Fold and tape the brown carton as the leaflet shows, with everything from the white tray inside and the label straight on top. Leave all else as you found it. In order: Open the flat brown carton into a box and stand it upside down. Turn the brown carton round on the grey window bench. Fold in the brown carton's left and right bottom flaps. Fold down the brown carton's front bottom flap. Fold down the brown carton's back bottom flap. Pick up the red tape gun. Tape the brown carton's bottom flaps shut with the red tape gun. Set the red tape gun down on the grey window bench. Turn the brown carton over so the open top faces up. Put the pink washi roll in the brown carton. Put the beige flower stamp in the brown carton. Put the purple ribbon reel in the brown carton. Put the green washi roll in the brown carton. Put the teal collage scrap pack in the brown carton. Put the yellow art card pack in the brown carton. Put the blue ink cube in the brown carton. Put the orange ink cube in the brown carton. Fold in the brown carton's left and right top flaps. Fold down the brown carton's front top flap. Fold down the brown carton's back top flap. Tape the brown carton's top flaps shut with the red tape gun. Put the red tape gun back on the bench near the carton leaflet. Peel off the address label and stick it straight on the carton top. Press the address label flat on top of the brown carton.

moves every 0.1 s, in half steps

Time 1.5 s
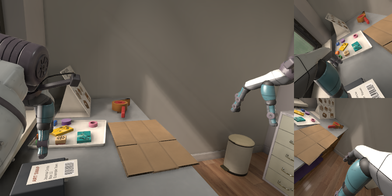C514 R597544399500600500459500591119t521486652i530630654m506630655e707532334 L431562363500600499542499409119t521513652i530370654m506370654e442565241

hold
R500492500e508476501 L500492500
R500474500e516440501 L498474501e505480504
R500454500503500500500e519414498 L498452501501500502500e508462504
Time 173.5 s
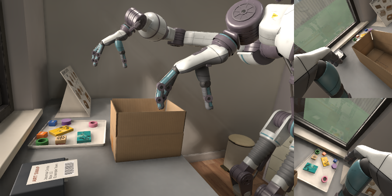C514 R454515474500600499401500485119t522486651i530630653m506631654e547469571 L529532372500600500600500506119t521514652i530370654m506370655e646490302

L512502496 B505496500
L515502493 B506495500
L520500493 B507494500
L521500491 B509494500
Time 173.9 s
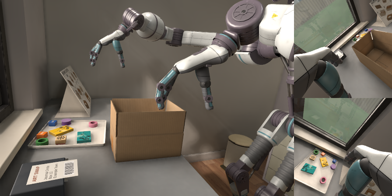C514 R451515475500600499401500485119t522486651i530630653m506631654e544469572 L529532372500600500600500506119t521514652i530370654m506370655e646490302

L521502494 B509493499
L521502491 B510493499
L525500491 B511492500
L528498491 B511492500
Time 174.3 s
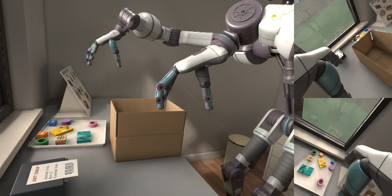C514 R446515477500600499401500485119t522486651i530630653m506631654e539469574 L529532372500600500600500506119t521514652i530370654m506370655e646490302

R500500500 L529500488 B511491500
L530500490 B512491500
L530500490 B513490500
L530500490 B513490500
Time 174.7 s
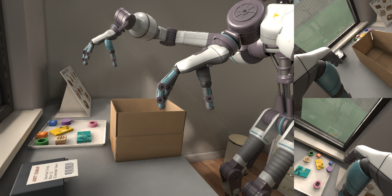C514 R440515479500600499401500485119t522486651i530630653m506631654e533469576 L529532372499600500600501506119t521514652i530370654m506370655e647489303

L531502488 B514490499
L533500487e538488491 B514490499
L533500487e537486492 B514490500
L533500487 B514490500
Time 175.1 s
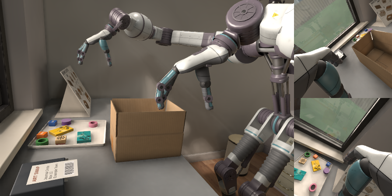C514 R433515481500600499401500486119t522486651i530630653m506631654e527469578 L529532372499600500600501506119t521514652i530370654m506370655e648487303

L534502489 B514489500
L533500487 B514489500
L533500487 B514489500
L534500489 B514490499
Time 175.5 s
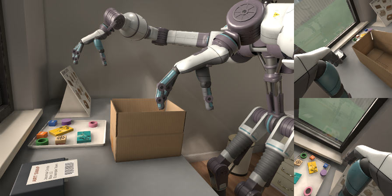C514 R426515484500600499401500486119t522486651i530630653m506631654e520469580 L529532372500600500600500506119t521514652i530370654m506370655e649486304

L533500487 B514490499
L531500488 B513490500
L530500487500498500500 B513490500
L530500490 B512491500
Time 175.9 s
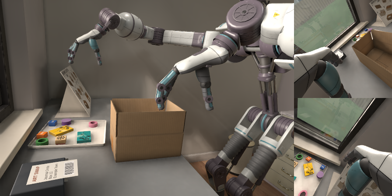C514 R419515486500600499401500486119t522486651i530630653m506631654e513469583 L529532371500600500600500506119t521514652i530370654m506370655e650484306

L528498491 B512491500
L527500489 B511492500
L527500489 B511492500
L525502491 B510492500
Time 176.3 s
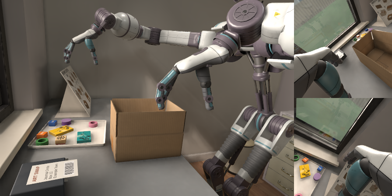C514 R413515488500600499401500486119t522486651i530630653m506631654e507469585 L529532371499600500600501506119t521514652i530370654m506370655e652483308

L522500493 B509493500
L521500494 B509494499
L520500493 B508494499
L517500492 B507495500
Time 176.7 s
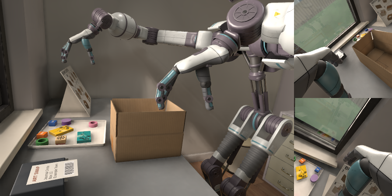C514 R409515490500600499401500486119t522486651i530630653m506631654e503469586 L529532372499600500600501506119t521514652i530370654m506370655e652481309

L514500495 B506496500
L512500496 B505496500
L510500497 B504497500
L508500497 B503497500
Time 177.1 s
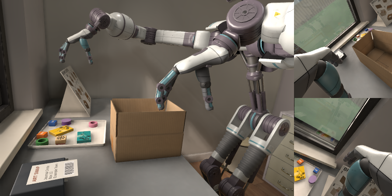C514 R406515491500600499401500486119t522486651i530630653m506631654e500469587 L529532371500600500600500506119t521514652i530370654m506370655e653480311

L506500498
B501499500
hold
hold
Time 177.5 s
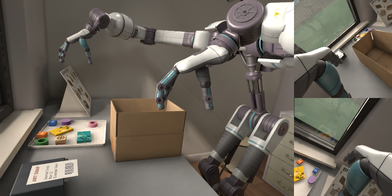C514 R406515491500600499401500486119t522486651i530630653m506631654e500469587 L529532372500600500600500506119t521514652i530370654m506370655e653480311

hold
hold
hold
hold
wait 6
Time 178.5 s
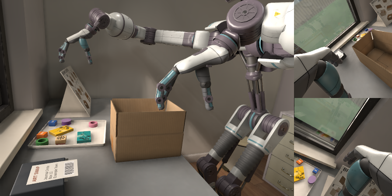C514 R406515491500600499401500486119t522486651i530630653m506631654e500469587 L529532372500600500600500506119t521514652i530370654m506370655e653480311

R519534483500502500500t500509502i500495501m500497500
R537570466t500513502i500491501m500493500
R547590459500504500500t500514502i500489501m500490501
R547586459t500512500i500490500m500490500e494528489
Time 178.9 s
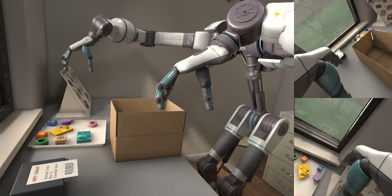C514 R412526486500600499401500488104t522498653i530621655m506624654e499474587 L529532372500600500600500506119t521514652i530370654m506370655e653480311

R547586459500504500500t500511500i500490500m500490500e493526488
R547584459t500510500i500490500m500490500e491528482
R548588458500502500500t500505500i500495500m500489500e491536482
R546580457500504500500t500503500i500495500m500495500e490534477
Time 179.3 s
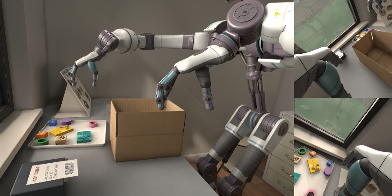C514 R422544477500600499401500490079t522510653i530609655m506611654e498480584 L529532372499600500600501506119t521514652i530370654m506370655e653480311

R547588459i500496500m500495500e491538475
R544582459500504500500i500499500m500499500e491538472
R540586464t500505500i500497500m500498500e492540473
R535592470500502500500t499500500i500499500m500498500e493544475
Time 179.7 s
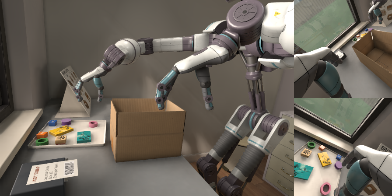C514 R431562469500600500400500493074t522512653i530606655m506607654e496489578 L529532371500600500600500506119t521514652i530370654m506370655e653480311

R524594479t500502500i500497500e496548475
R517590487t500498500i500499500e500544480
R508558494i500501500m500499500
R503520498i500501500
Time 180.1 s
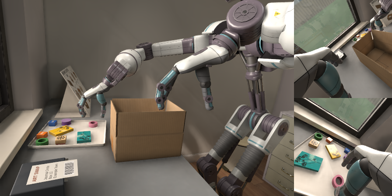C514 R435580466500600500400500493072t522512653i530604655m506605654e495497574 L529532371500600500600500506119t521514652i530370654m506370655e653480311

hold
hold
hold
R498500501
hold
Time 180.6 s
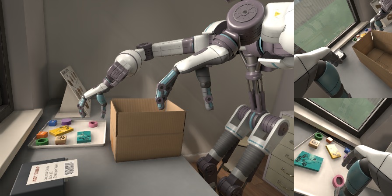C514 R435580466500600500400500493073t522511653i530605655m506605654e496497574 L529532371500600500600500506119t521514652i530370654m506370655e653480311

R497498502
hold
hold
hold
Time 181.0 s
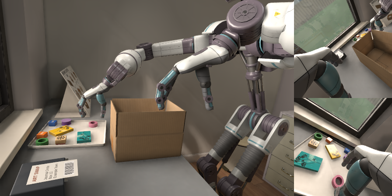C514 R435579466500600500400500493073t522511653i530605655m506605654e496497574 L529532372500600500600500506119t521514652i530370654m506370655e653480311

R502516499500502500500t500501500i500498500m500498500
R503532500t500505500i500495500m500495500
R503544500
R500540500t500504500i500495500m500495500
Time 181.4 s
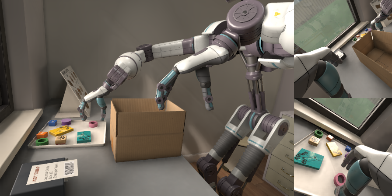C514 R435585466500600500400500494065t522515653i530601655m506601654e496500573 L529532371500600500600500506119t521514652i530370654m506370655e653480311

R502534499t500504500i500495500m500495500e500510493
R502526499i500495500m500495500
R500512500t500504500i500495500m500495500
R501506502t500504500i500495500m500495500
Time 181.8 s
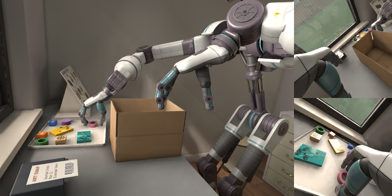C514 R435591466500600500400500494055t522519653i530595655m506595654e496502572 L529532371500600500600500506119t521514652i530370654m506370655e653480311

Rt500504500i500495500m500495500
Rt500504500i500495500m500495500
Rt500504500i500495500m500495500
Rt500505500i500495500m500495500
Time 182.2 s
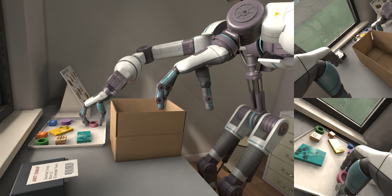C514 R435591466500600500400500494044t522524653i530588655m506589654e496502572 L529532372500600500600500506119t521514652i530370654m506370655e653480311

Rt499505500i500495500m500495500
Rt499505500i500495500m500495500
Rt499500500i500495500m499500500
Ri500495500
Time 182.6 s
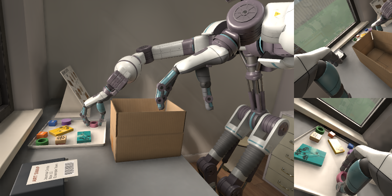C514 R435590466500600500400500494038t522526654i530583655m506586655e496502572 L529532372500600500600500506119t521514652i530370654m506370655e653480311

Rt500503499i500499499m500498499
Rt500508499i500498499m500496499
Rt501512498i500496499m501495499
R502500499t501514498i500494499m500494499
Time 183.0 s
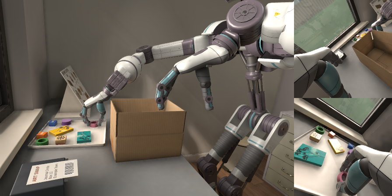C514 R435591466500600500400500494034t522528653i530580654m505586655e496502572 L529532372500600500600500506119t521514652i530370654m506370655e653480311

Rm501494498
Rt500512498i500494499m500493498
R500484500
R500452500i500494498
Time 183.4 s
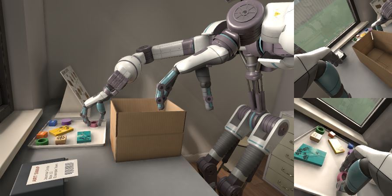C514 R435590466500600500400500494032t522529653i530579654m505586655e496502572 L529532372500600500600500506119t521514652i530370654m506370655e653480311

R505424496e496462511
R513410490500498497500e493454508
R522406483502496496500e492454503
R532404476502494493500e492456499
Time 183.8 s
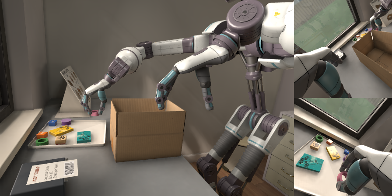C514 R438572464501600500400501493032t522529653i530578654m505585655e495493574 L529532372500600500600500506119t521514652i530370654m506370655e653480311

R541406471502492493500e491456495
R546406467501490492500e491456489
R549408462503492490500e489458483
R551410461503492490500e489458479
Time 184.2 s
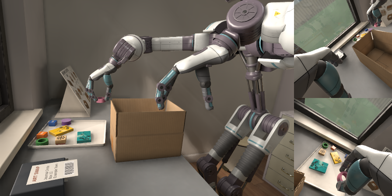C514 R447552457506600501401506487032t522529653i530578654m505585655e493484573 L529532372499600500600501506119t521514652i530370654m506370655e653480311

R558426458503492490500e488466474
R562436452501492492500e487470467
R573458447501492494500e486480458
R579474442501494494500e483488452
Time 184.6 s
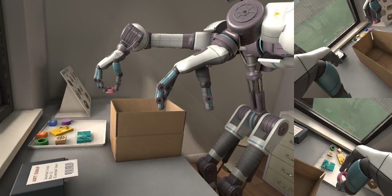C514 R461539448511599502402511481032t522529653i530578654m505585655e491478566 L529532372500600500600500506119t521514652i530370654m506370655e653480311

R586490439501496494500e483494442
R588496435502496496500e483498435
R588498435500496497500t499512498m501493498e484500429
R591502435501496494500e485504428
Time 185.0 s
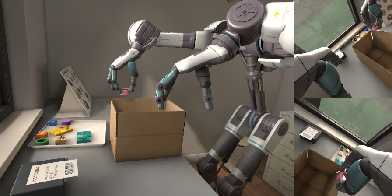C514 R477537436513599504403513479032t522529653i530578654m505585655e487477553 L529532372500600500600500506119t521514652i530370654m506370655e653480311

R591500435e487502421
R591498435500496497500e489500417
R591504438502496496500e491506416
R586504439501496494500e495506415
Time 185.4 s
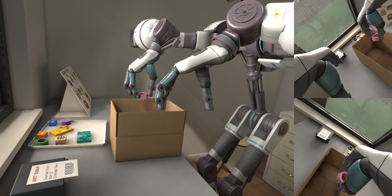C514 R499537422515599505404516476032t522529654i530578654m506585655e485478536 L529532372500600500600500506119t521514652i530370654m506370655e653480311

R577514443499496496500e500512422
R563534454500496497500e501522436
R545558470e503536455
R527580482e505548474
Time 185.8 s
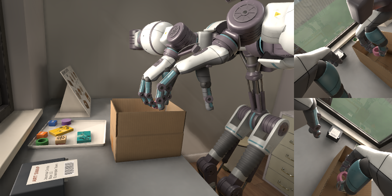C514 R513544412517598506405518474032t522529654i530578654m506585655e486483522 L529532371500600500600500506119t521514652i530370654m506370655e653480311

R513594490e506554488
R503606498e506560498
R500608500e507560502
R501606502e510558503
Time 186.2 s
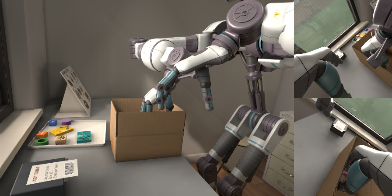C514 R514566411518598506405519474032t522529654i530578654m506585655e487495520 L529532372500600500600500506119t521514652i530370654m506370655e653480311

R503598500e511554501
R503588500e510548500
R500572500e508540501
R497556500e507530500
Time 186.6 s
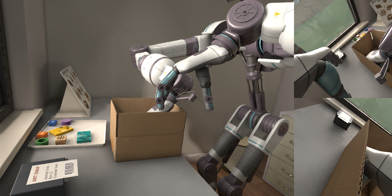C514 R515584411518598506405519474032t522529654i530578654m506585655e489505520 L529532372500600500600500506119t521514652i530370654m506370655e653480311

R500538500e506518501
hold
hold
hold
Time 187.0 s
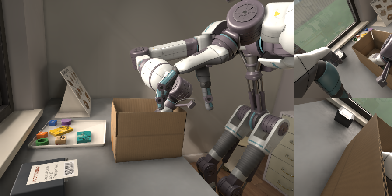C514 R515589411518598505405518474032t522529654i530578654m506585655e490507520 L529532372500600500600500506119t521514652i530370654m506370655e653480311

R500500500
Rt499506499i500498500m500496499
R500498500t500501500i500499500m500499500
R500496500t500499500i500501500m500501500
R500496500
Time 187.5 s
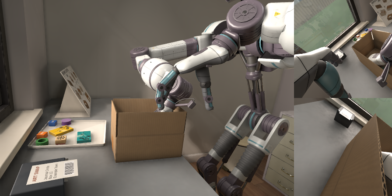C514 R515589411517598505405518474034t522528654i531579654m505586655e490507520 L529532372500600500600500506119t521514652i530370654m506370655e653480311

R500496500t500499500i500501500m500501500
R500494500i500502500m500501500
R500482500t500495500i500505500m500505500
R500464500t500494499i500512500m500507499
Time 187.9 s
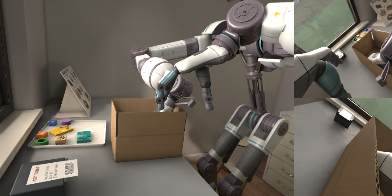C514 R515587411518598505405518474038t522526654i531582654m505589655e490506520 L529532371500600500600500506119t521514652i530370654m506370655e653480311

R499440498t500492499i500514500m500509499e490466503
R497418500t500491500i499514501m500510500e487452503
R500404500t500492500i499511500m500509500e486446505
R500396500m501505500e490442503
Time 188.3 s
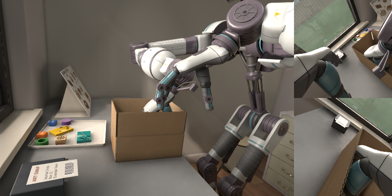C514 R514571411517598505405518474063t522516653i530599655m505601655e488498520 L529532371500600500600500506119t521514652i530370654m506370655e653480311

R500394500t500498500e490440503
R499392498e492442499
R492402499e492446503
R476412501e494448512
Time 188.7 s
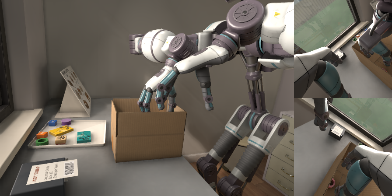C514 R514549411517598505405518474068t521514653i530602654m506602655e486485521 L529532372500600500600500506119t521514652i530370654m506370655e653480311

R455434504500500500500e496458521
R435456507500498500500e498470530
R416476509500498503500e498484537
R400488508e499492538
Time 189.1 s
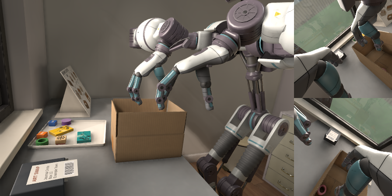C514 R501538412517599505405517473068t521514653i530602654m506602655e485479526 L529532372499600500600500506119t521514652i530370654m506370655e653480311

R393498509500498503500e499496538
R390498508e500496533
R392500510498498504500e501498527
R392498510e501498524
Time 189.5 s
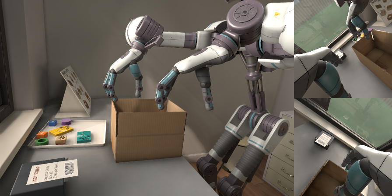C514 R481538413516599505406517472068t521514653i530602654m506602655e485478533 L529532372500600500600500506119t521514652i530370654m506370655e653480311

R392500510498500504500e501500522
R392500510499498506500e501500514
R392502510499498506500e500502507
R393504509498498504500e500504503
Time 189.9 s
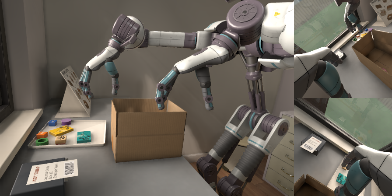C514 R456538415513599505406514470068t521514653i530602654m506602655e485478535 L529532372500600500600500506119t521514652i530370654m506370655e653480311

R398510508496498505500e500508500
R405524508498498507500e500516497
R415542507498498507500e501524494
R425562507497496510500e502534496
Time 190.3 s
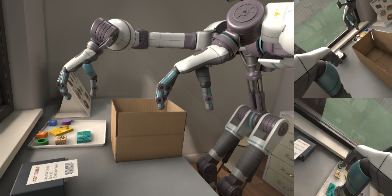C514 R437541417511599504406511469068t521514653i530602654m506602655e485480534 L529532372500600500600500506119t521514652i530370654m506370655e653480311

R432578504496494511500e502542496
R437586503496494511500e504546495
R444592505496496508500e505550491
R450592503496496508500e507550490
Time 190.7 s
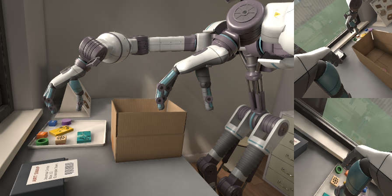C514 R421559418504600502406505465068t521514653i530602654m506602655e486489533 L529532372500600500600500506119t521514652i530370654m506370655e653480311

R462600504496496508500e507552490
R476608501e509556485
R486582498498498504500
R496544498
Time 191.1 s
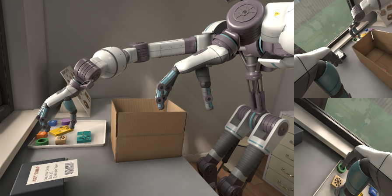C514 R414577419502600500407502463068t521514653i530602654m506602655e488499530 L529532372500600500600500506119t521514652i530370654m506370655e653480311

R502512499500500503500
hold
hold
R506516501500508500500t500504500i500496500m500496500
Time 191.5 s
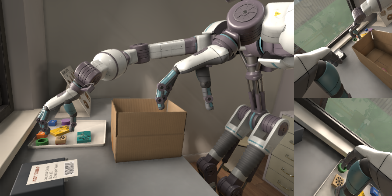C514 R414580419500600500407500463068t521514653i530602654m506602655e488500529 L529532372500600500600500506119t521514652i530370654m506370655e653480311

R510530503500514500500t500506500i500495500m500495500
R510542503500510500500i500495500m500495500
R504540502t500504500i500495501m500495500
R503536500t500504500i500496501m500495500e502514493
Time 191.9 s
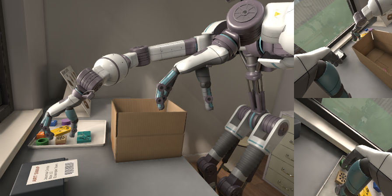C514 R416587420500600500405500469056t522519653i530596654m506597655e489505528 L529532371500600500600500506119t521514652i530370654m506370655e653480311

R502526499t500504500i500495500m500495500e502506493
R499514498t500504500i500494500m499495500
Rt500504500i500493500m499495500
R501502502t500504500i500494500m500495500
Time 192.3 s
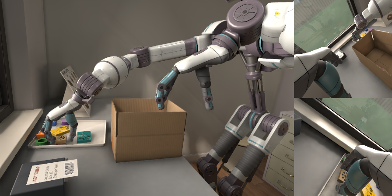C514 R415590419500600500405500469046t522523653i530590655m506591655e489506527 L529532371500600500600500506119t521514652i530370654m506370655e653480311

Rt500504500i500493500m500495500
Rt500505500i500493500m500495500
Rt499501500i500494500m500495500
Rt500502499i500497499m500499499
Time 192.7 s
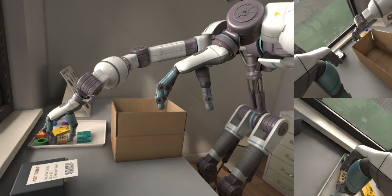C514 R416591419500600500405500469037t522526654i530583655m506585655e489506527 L529532372500600500600500506119t521514652i530370654m506370655e653480311

Rt500508498i500495498m500499499
Rt501513498i500494498m500498499
Rt501514498i500492498m500497499
R498500501m500496499
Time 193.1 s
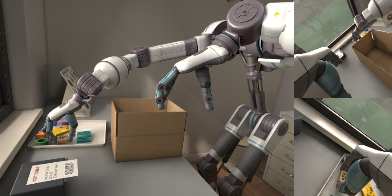C514 R416591419500600500405500469036t522527653i530582655m506585654e489506527 L529532372500600500600500506119t521514652i530370654m506370655e653480311

Ri500491498
hold
hold
R500466500
R503434500500502500500
